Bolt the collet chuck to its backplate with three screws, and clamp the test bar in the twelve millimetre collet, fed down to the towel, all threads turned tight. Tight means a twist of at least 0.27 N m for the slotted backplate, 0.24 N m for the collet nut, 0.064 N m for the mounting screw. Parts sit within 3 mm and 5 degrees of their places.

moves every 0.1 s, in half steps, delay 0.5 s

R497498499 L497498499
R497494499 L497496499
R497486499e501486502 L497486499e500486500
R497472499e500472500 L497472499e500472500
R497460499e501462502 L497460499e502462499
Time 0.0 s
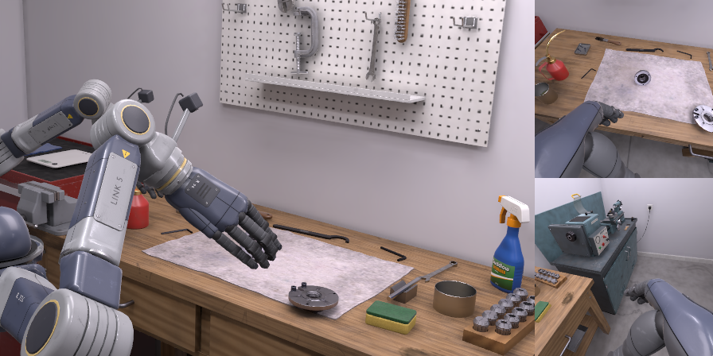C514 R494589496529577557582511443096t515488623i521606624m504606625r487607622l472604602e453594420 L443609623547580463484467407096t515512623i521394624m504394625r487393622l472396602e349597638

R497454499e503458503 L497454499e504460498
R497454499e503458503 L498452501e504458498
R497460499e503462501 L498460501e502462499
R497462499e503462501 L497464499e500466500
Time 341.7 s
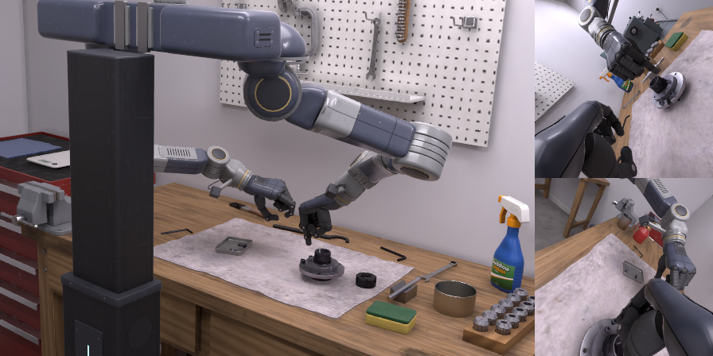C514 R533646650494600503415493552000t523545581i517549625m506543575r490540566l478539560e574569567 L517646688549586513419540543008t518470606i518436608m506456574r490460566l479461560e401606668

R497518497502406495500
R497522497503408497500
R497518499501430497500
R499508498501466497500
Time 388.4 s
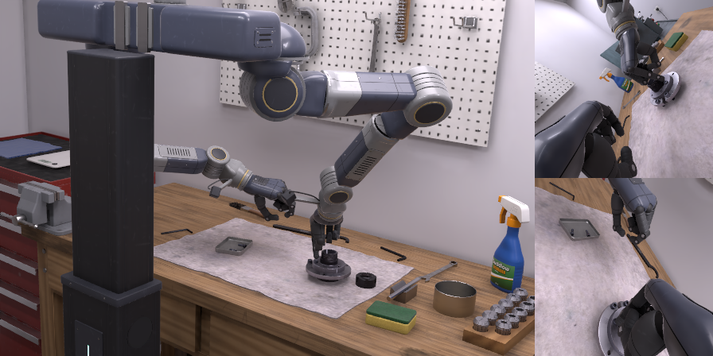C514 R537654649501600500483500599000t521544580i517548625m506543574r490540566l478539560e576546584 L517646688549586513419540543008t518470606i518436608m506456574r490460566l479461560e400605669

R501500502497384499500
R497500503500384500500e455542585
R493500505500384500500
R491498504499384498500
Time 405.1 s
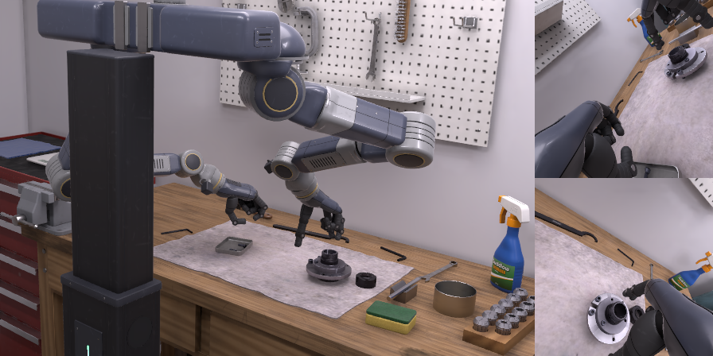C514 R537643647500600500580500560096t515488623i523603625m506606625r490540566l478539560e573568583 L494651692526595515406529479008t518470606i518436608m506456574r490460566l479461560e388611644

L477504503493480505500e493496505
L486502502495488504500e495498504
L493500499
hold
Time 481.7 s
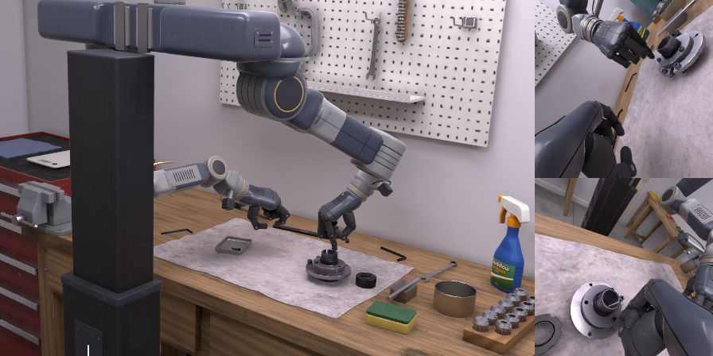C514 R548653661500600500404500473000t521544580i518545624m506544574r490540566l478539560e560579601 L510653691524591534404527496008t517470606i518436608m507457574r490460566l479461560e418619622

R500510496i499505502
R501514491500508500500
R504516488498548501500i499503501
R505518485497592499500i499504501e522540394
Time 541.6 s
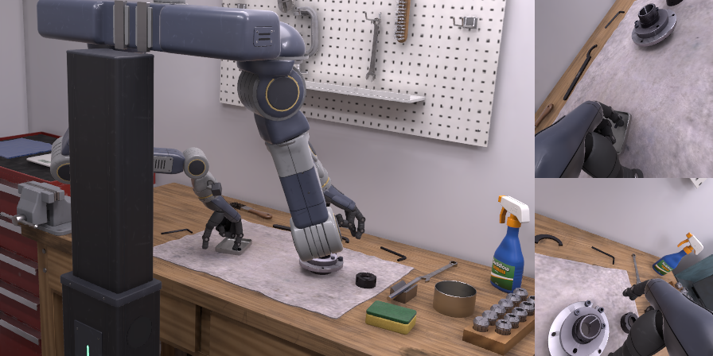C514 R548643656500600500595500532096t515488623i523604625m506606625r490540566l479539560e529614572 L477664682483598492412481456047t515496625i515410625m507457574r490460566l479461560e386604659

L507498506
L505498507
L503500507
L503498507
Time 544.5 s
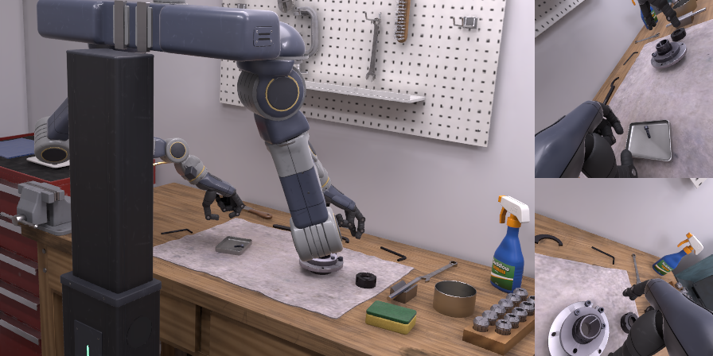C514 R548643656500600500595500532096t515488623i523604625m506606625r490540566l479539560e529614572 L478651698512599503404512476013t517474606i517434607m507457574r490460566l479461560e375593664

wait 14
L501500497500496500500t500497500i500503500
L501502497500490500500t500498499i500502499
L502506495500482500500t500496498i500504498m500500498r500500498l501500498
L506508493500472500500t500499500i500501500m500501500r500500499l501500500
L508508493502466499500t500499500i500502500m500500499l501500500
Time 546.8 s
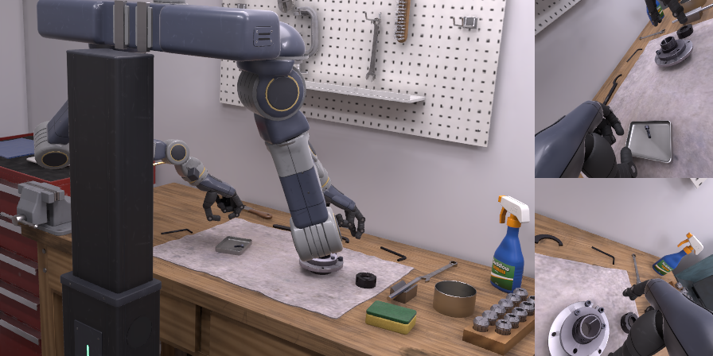C514 R548643656500600500595500532096t515488623i523604625m506606625r490540566l479539560e529614572 L478652698511599504406512469009t517470606i518436607m506456574r490460566l478461559e376597660

L509510496501462502500t500497499i500503499m500500499r500500499l500500499e529520482
L507510495501462502500t500501501i500499501m500500502r500500501l500500501e530516488
L509510494500462500500i500499501e529514492
L509510494502464499500e532514498
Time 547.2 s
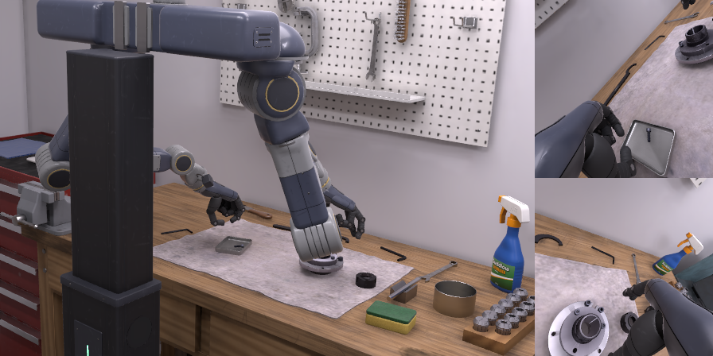C514 R548643656500600500595500532096t515488623i523604625m506606625r490540566l479539560e529614572 L480655697511599507419513442006t517469606i518438607m506456574r490460566l479461559e383608645

L509512494502464499500e535516501
L509512494500462500500e539516501
L509510494500462500500e545516495
L509510494500464500500e552518474
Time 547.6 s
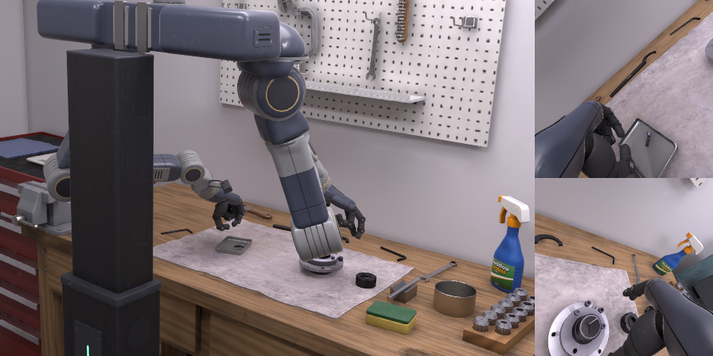C514 R548643656500600500595500532096t515488623i523604625m506606625r490540566l479539560e529614572 L482657697508599509437512424003t518467606i518440607m507457573r490460565l478461558e388611643

L509512494500464500500
L507510495500466500500
L507508495501470502500
L505506496501478502500
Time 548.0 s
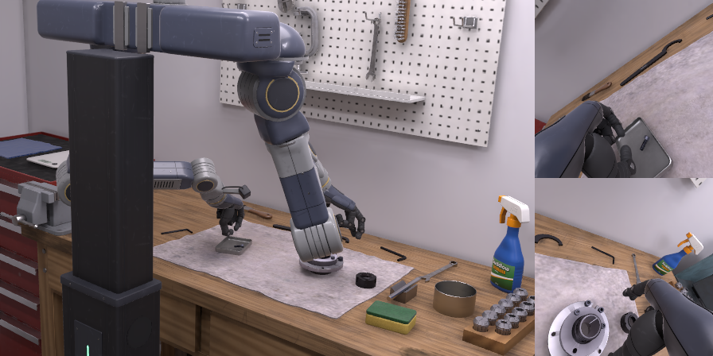C514 R548643656500600500595500532096t515488623i523604625m506606625r490540566l479539560e529614572 L484660696505599511461513409005t518468607i518438608m507457574r490460566l478461559e395614643

L503504497500486500500
L499502498
hold
hold
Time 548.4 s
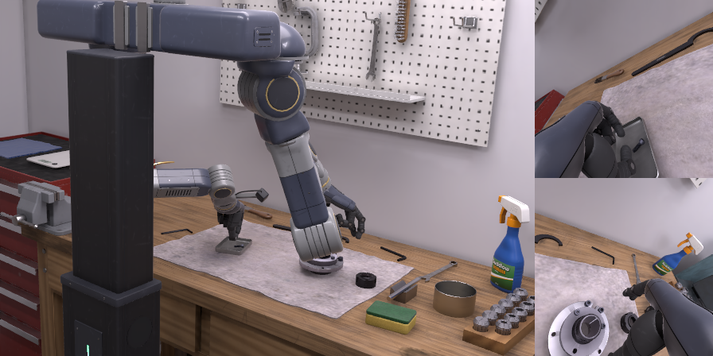C514 R548643656500600500595500532096t515488623i523604625m506606625r490540566l479539560e529614572 L486663695502599512487512402005t518468607i518438608m507457574r490460566l478461559e407618635

hold
hold
hold
L498508501
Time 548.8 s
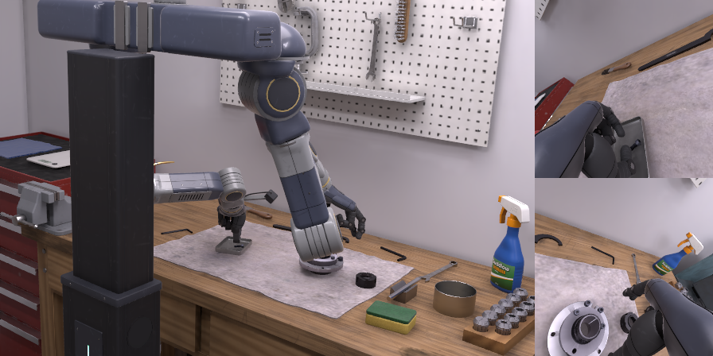C514 R548643656500600500595500532096t515488623i523604625m506606625r490540566l479539560e529614572 L487664695500599512499512401005t518468607i518438608m507457574r490460566l478461559e414619628

L498518501500498500500
L498524501
L498524501
L499518498
L499510498
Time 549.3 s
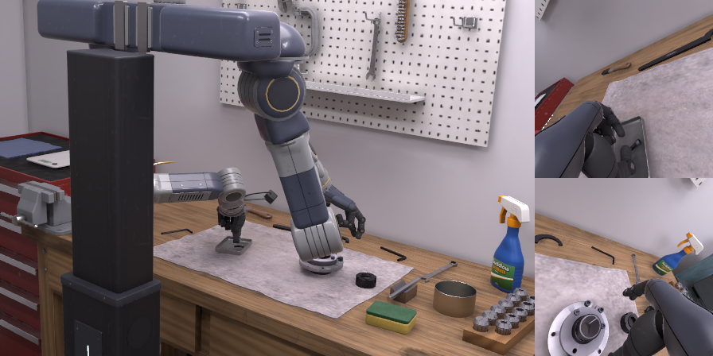C514 R548643656500600500595500532096t515488623i523604625m506606625r490540566l479539560e529614572 L487664695500599512499512401005t518468607i518438608m507457574r490460566l478461559e414619629

hold
hold
hold
hold
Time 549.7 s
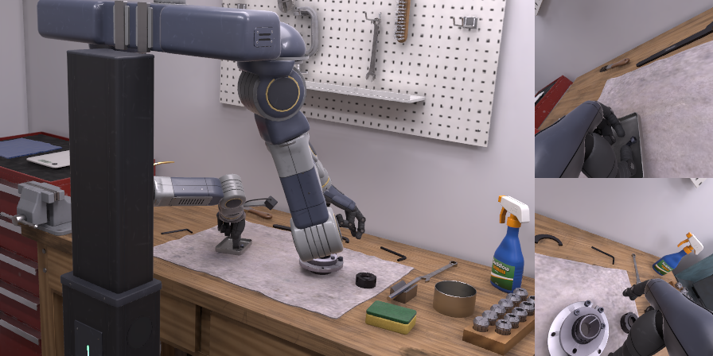C514 R548643656500600500595500532096t515488623i523604625m506606625r490540566l479539560e529614572 L487669696500599512500512401005t518468607i518438608m507457574r490460566l478461559e415619628

hold
hold
hold
L497502499t499500501
hold
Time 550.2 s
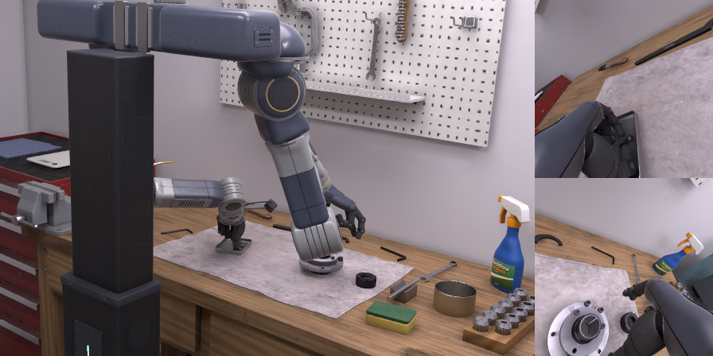C514 R548643656500600500595500532096t515488623i523604625m506606625r490540566l479539560e529614572 L487670696500599512500512401005t518468606i518438608m507457574r490460566l478461559e415619627

hold
Lt500498501i500504500
Lt500496500i500505500
L497500499i500505500
Li501505500
Lt500499500i501505499
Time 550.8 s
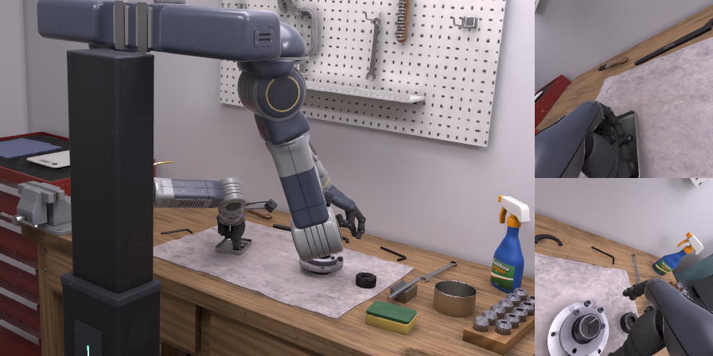C514 R548643656500600500595500532096t515488623i523604625m506606625r490540566l479539560e529614572 L487670695500599512499512401005t517467606i518438608m507457574r490460566l478461559e415619627

Lt500499500i501505499
L499500498t500502500i500501499
Lt500499498i500502498m500500498r500500498l501500499
Li500502498m500500497r500500497l501500497
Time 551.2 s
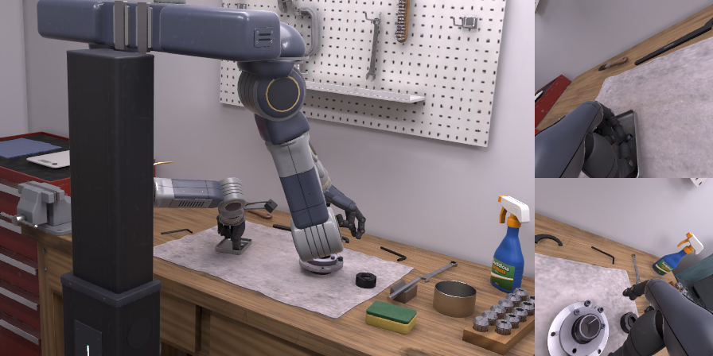C514 R548643656500600500595500532096t515488623i523604625m506606625r490540566l479539560e529614572 L487670695500599512500512401000t517464606i518443608m507457574r490460566l478461559e415619628

Lt501497499i501503499m500500497r500500497
L497500499m500500497r500500497l500500497
L497502499m500500497r500500497
L499502498t500497499i500503499m500500497r500500497l500499498
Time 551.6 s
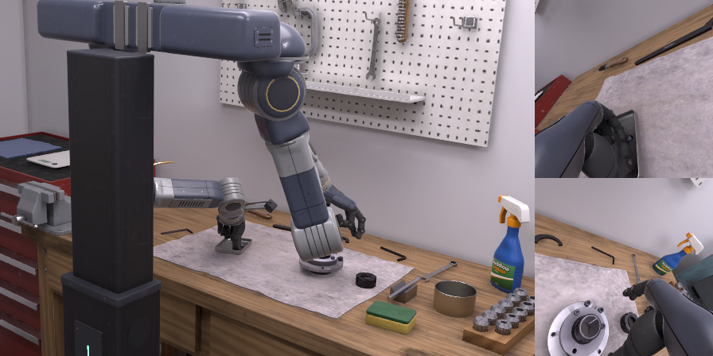C514 R548643656500600500595500532096t515488623i523604625m506606625r490540566l479539560e529614572 L487670696500599512500512401000t517463606i519447608m507457574r490460566l478461559e415619628

Lm500500497r500499497l501499498
Lm500500497l500499498
hold
Lm500499498r500499499l500499499
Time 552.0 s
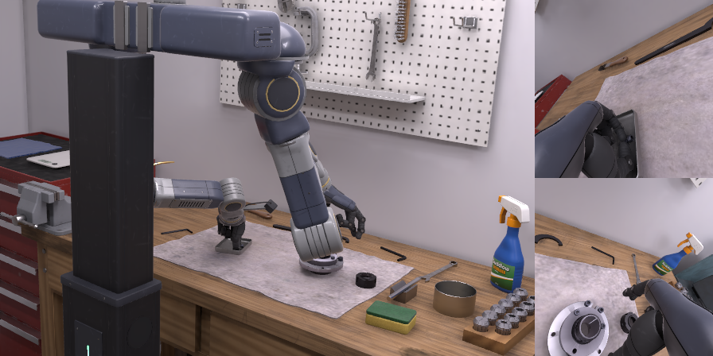C514 R548643656500600500595500532096t515488623i523604625m506606625r490540566l479539560e529614572 L487670696500599512500512401000t518463605i520447607m507456571r490460562l479461556e415619628

hold
hold
L497498499
hold
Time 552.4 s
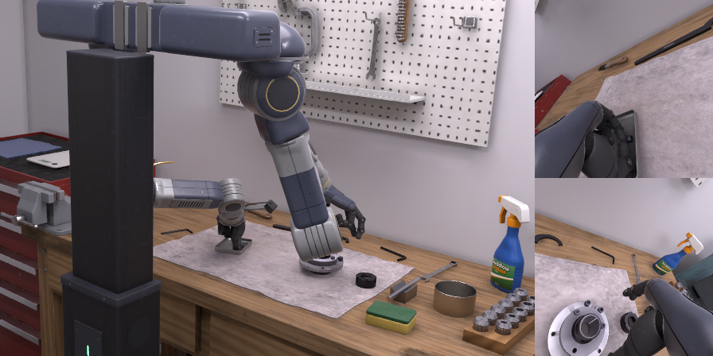C514 R548643656500600500595500532096t515488623i523604625m506606625r490540566l479539560e529614572 L487670695500599512499512401000t517463605i519447608m507456567r490459559l479460553e415619627

L497494499
L497486499
L499480498
L497476499
L499470498
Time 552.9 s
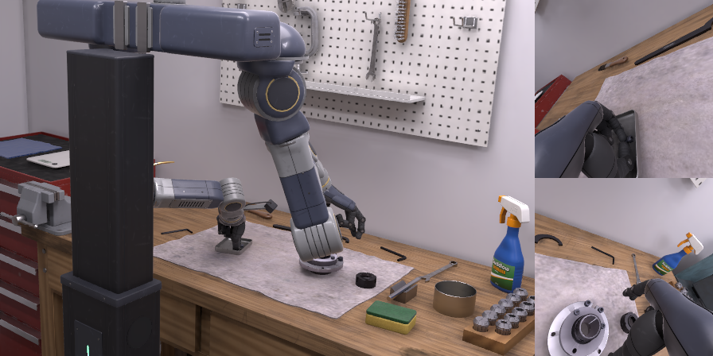C514 R548643656500600500595500532096t515488623i523604625m506606625r490540566l479539560e529614572 L487670695500599512500512401000t517463605i519447608m507455565r490459558l479459552e415619627

L497468499
L497474499
L497482499
L498490496
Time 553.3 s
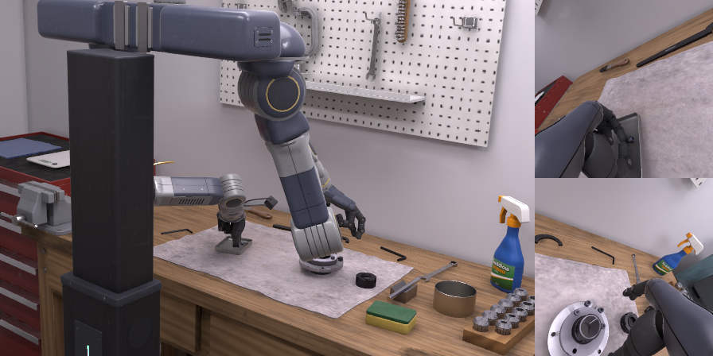C514 R548643656500600500595500532096t515488623i523604625m506606625r490540566l479539560e529614572 L487667695500599512499512401000t517463605i519447608m507455565r490459558l479459552e415619628

hold
hold
Lt501496499m500500499r499499499
hold
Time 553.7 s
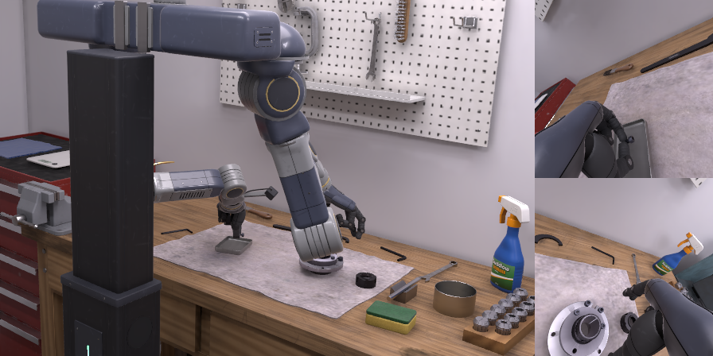C514 R548643656500600500595500532096t515488623i523604625m506606625r490540566l479539560e529614572 L487661696500599512500512401000t517463605i519447608m507455565r490459558l479459552e415619627

hold
L497498499
hold
hold
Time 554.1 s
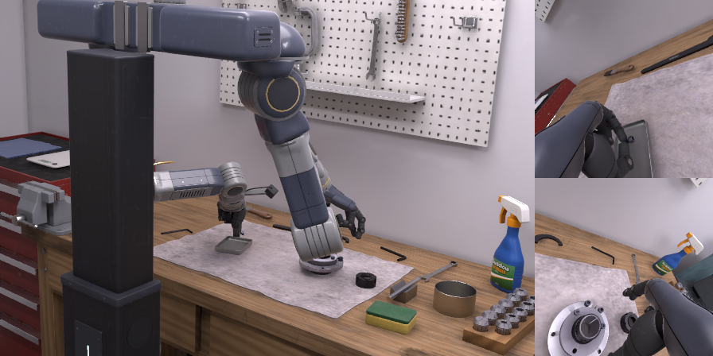C514 R548643656500600500595500532096t515488623i523604625m506606625r490540566l479539560e529614572 L487661695500599512500512401000t517463605i519447608m507455565r490459558l479459552e415619627

L497500499
hold
hold
hold
hold
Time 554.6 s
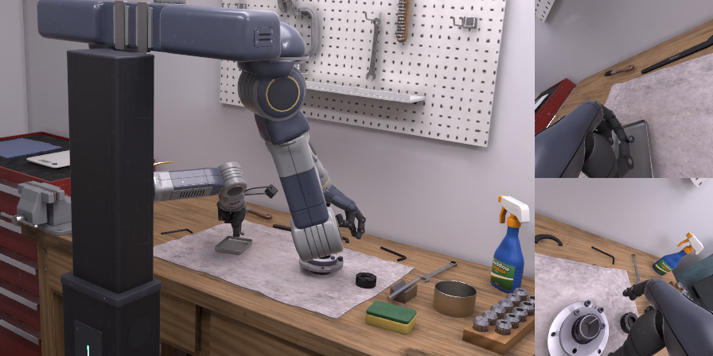C514 R548643656500600500595500532096t515488623i523604625m506606625r490540566l479539560e529614572 L487661695500599512500512401000t517463606i519447608m507455564r490458557l478459552e415619627

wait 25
L497506499
L497516499
L499526498
L499530498
L499528498
L497524499
L497516497
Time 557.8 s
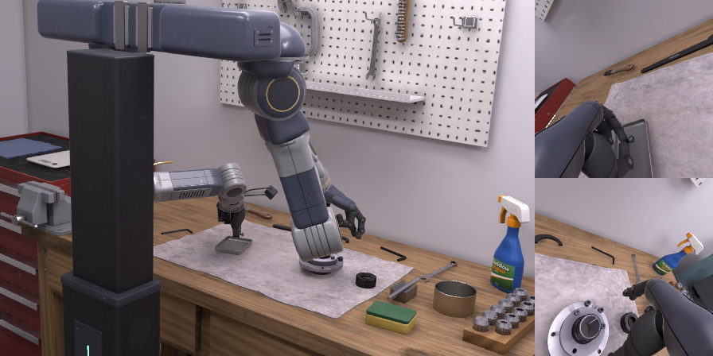C514 R548643656500600500595500532096t515488623i523604625m506606625r490540566l479539560e529614572 L487662696500599512500512401000t517463606i519447608m507455564r490458557l478459552e415619628

L497508499
L499504498
hold
hold
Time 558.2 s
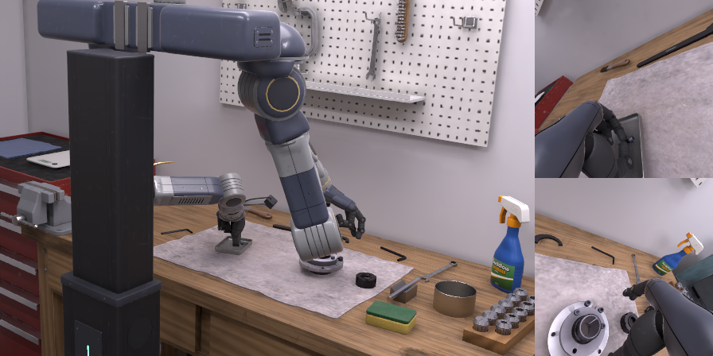C514 R548643656500600500595500532096t515488623i523604625m506606625r490540566l479539560e529614572 L487669696500599512500512401000t517463606i519447608m507455564r490458557l478459552e415619628

Lt501498499
Lt500499500i500501500
Lt500501500i500499500
Lt500502500i500498500
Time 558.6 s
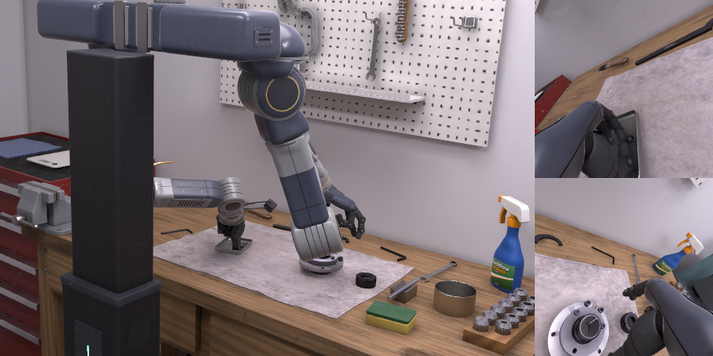C514 R548643656500600500595500532096t515488623i523604625m506606625r490540566l479539560e529614572 L487670696500599512499512401000t517463606i519447608m507455564r490458557l478459552e415619628

Lt500504501i500497500
Lt500505500i499496500
Lt500506501i499493499m500501504r500500502l500502502
Lt500505502m500501507r501503504l500501504
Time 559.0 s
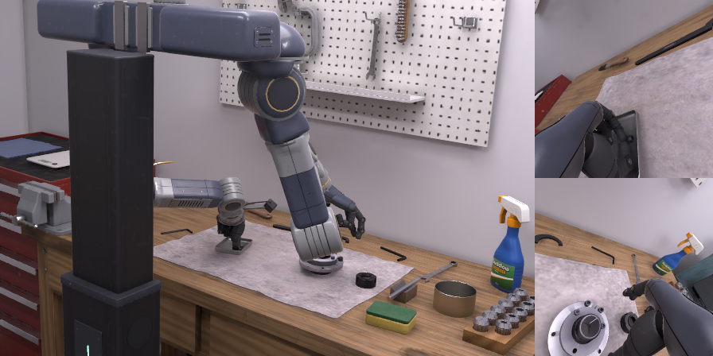C514 R548643656500600500595500532096t515488623i523604625m506606625r490540566l479539560e529614572 L487670696500599512500512401000t517463606i519447608m507455564r490458557l478459552e415619628

Lt500504501m500501507r500502506
Lm499500505l500500502
Lt500503500r500499503l500500502
Lm500500502r500500502
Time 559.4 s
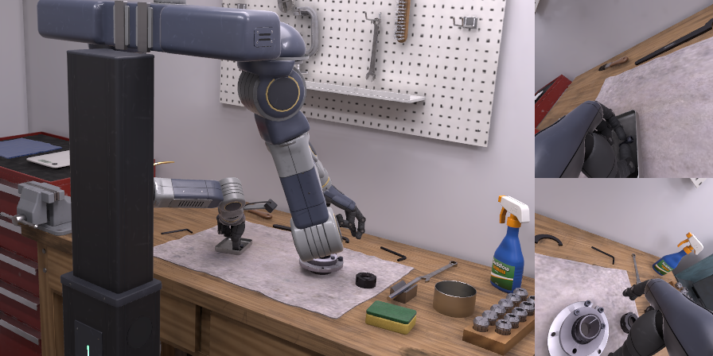C514 R548643656500600500595500532096t515488623i523604625m506606625r490540566l479539560e529614572 L487670696500599512499512401003t517467606i518443608m507455564r490458557l478459552e415619628

Lr500500502l500500502
hold
Lr500500501l501500501
Lt501500501
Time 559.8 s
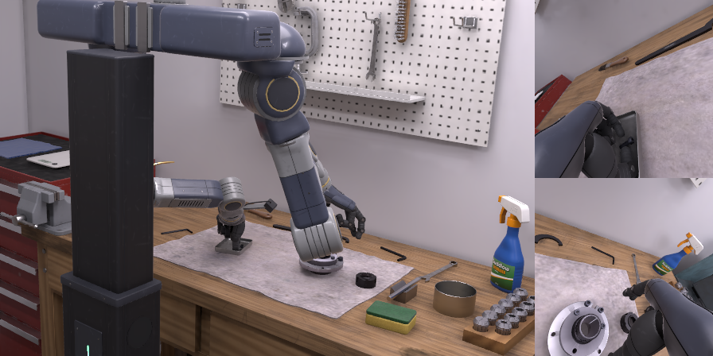C514 R548643656500600500595500532096t515488623i523604625m506606625r490540566l479539560e529614572 L487670696500599512500512401008t517470606i518438607m506457572r490460563l478460556e415619628

L497500499l501501501
L495500498t500500501
hold
L494500500
